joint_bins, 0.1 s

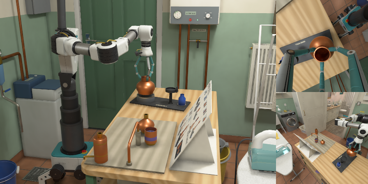R joints 91 39 -78 114 93 -100 -34, 541 -103 980, -1 2 -100, -34 94 2, 51, tips 0 -31 198, 28 16 199, -28 17 199. Torso joints 326. Base. Camera 625 -1944 1522, -7 94 -33, 100 7 -1

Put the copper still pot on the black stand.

127 128 128 129 126 129 129 53 128 128 128 128 128 128 128 128 128 128 128 128 128
